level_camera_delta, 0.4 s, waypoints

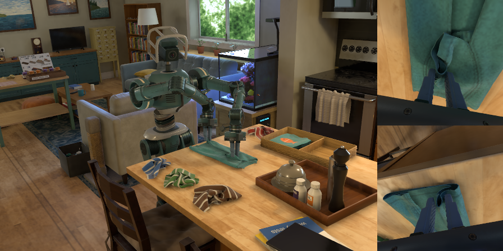R 73 809 2036, -4 93 -36, 82 24 52, 18. L 203 806 1790, -6 95 -29, 82 22 53, 18. Base. Camera 843, -2 33 94, 100 5 0

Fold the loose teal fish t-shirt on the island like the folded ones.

R483486485502496498500 L479489489502503498500 B500500500
